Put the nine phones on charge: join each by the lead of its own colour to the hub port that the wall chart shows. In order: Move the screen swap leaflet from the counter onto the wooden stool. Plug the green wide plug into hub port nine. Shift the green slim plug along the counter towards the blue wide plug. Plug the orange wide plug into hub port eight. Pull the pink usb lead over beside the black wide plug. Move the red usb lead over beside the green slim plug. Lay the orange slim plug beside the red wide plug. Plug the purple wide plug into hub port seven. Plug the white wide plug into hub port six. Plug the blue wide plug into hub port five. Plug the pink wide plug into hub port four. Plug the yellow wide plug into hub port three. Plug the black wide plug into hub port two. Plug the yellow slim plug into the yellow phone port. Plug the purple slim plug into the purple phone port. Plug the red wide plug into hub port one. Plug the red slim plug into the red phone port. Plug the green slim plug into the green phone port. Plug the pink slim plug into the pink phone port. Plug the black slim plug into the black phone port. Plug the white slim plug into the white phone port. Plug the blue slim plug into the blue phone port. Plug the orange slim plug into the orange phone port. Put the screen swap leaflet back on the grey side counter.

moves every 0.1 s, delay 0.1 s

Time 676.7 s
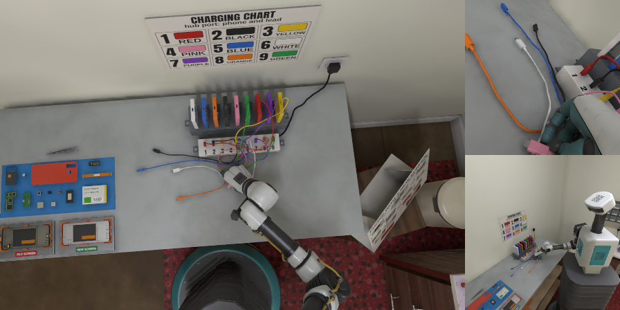C580 R497818278490599495432497573008t518531607i518563608m507544574r490540566l479539560e563760197

R500503500492503508500
R499503500493502507500
R499504500496501505500
R499503500
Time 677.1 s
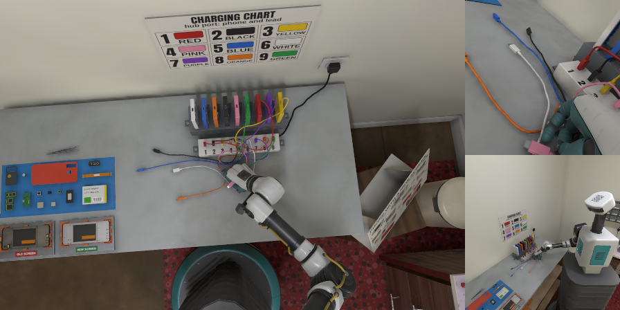C580 R497819278478596485435497576008t518531607i518563608m507544574r490541566l479540560e566757201

R500502500499500501500
Rt500501500l500499500
hold
hold
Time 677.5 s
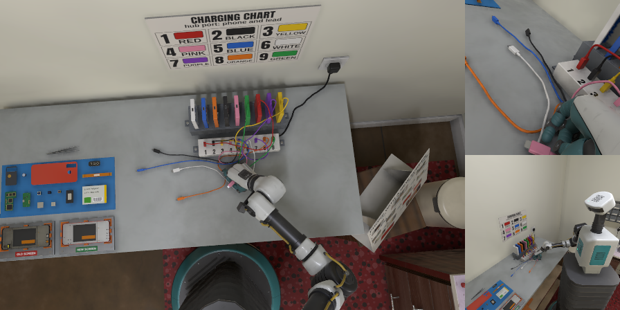C580 R497819278477596484435497576007t518531606i518563608m507544574r490541566l479539560e566756202

hold
hold
Rt499500500l501500499
R499502499498500502500
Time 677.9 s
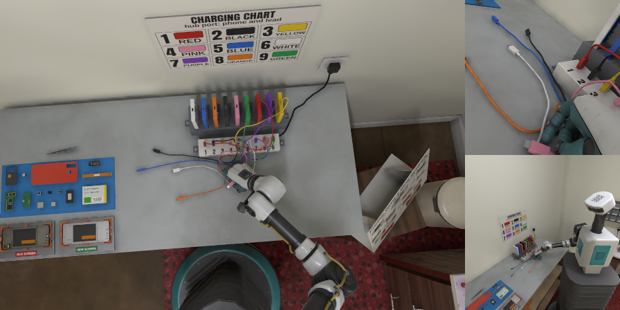C580 R497819278477596484435497576007t518531606i518563608m507544574r490541566l478539560e566756202

R499502499495499506500
R500502500492498508500
R500502500491498509500
R500502500493499508500
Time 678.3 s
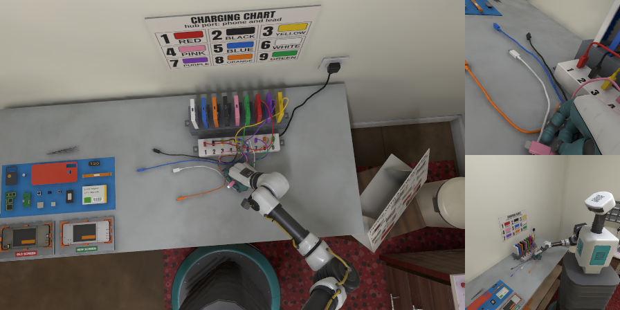C580 R497819278470592476434498575007t517532606i518563608m507544574r490541566l479539559e568754205

R500503499
R499504499
hold
hold
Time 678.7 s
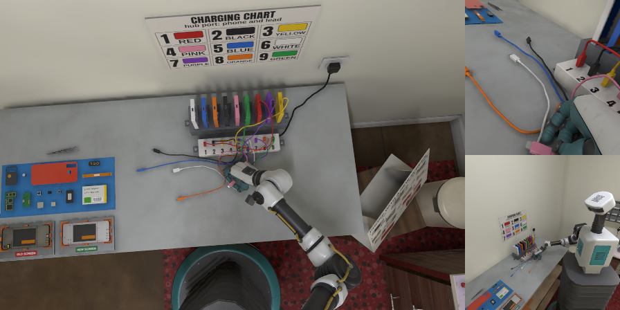C580 R497819278465590472434497575007t518532606i518563608m507544574r490541566l479539559e568753207

R499502499503500497500t499499501l501500500
R500500499507500493500
R500499499510500490500l500500501
R499499500512500488500
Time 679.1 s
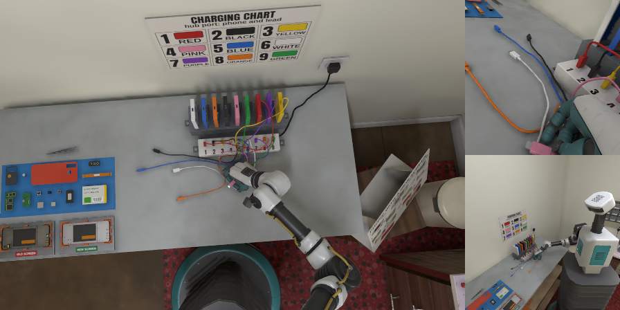C580 R498819278474594480433497574007t517531607i518563608m507544574r490541566l479539560e568754204

R498499500513500486500
R498500499514500485500
R498501499512500487500
R499502499509500491500t501500500
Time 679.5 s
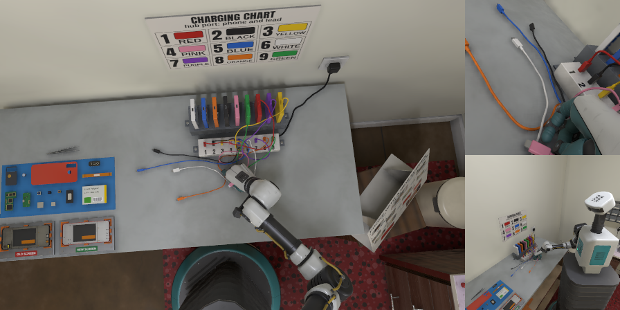C580 R498818278491599496433497574007t517531607i518563608m507544574r490541566l479539560e564759199

R499501500505500495500
hold
hold
hold
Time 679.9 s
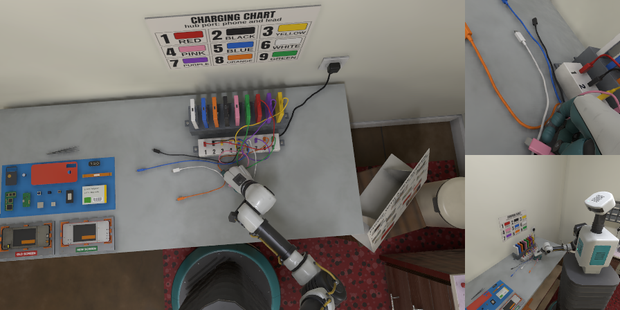C580 R498819279497600502433497574008t518531607i518563608m507544574r490541566l479539560e560762195

R499503499t500501500i500499500
R499505499t500505500i500495500
hold
Ri500495500
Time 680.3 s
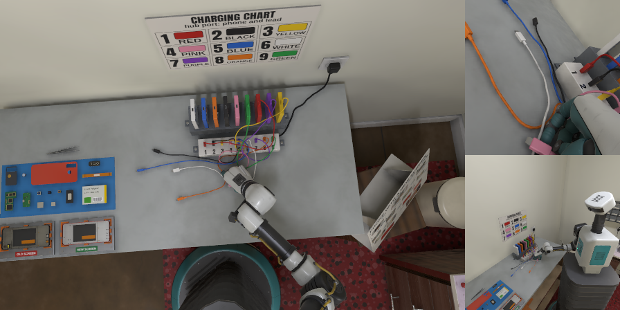C580 R498819279497600502433497574004t518533606i518560608m507544574r490541566l479539560e560763194

Rt499500500
Rt500503498i501496498m500500499r500500499l500500499
R500504499t501508496i502491495m500500497r500500497l500500497
Rt502512494i503488493l501500497
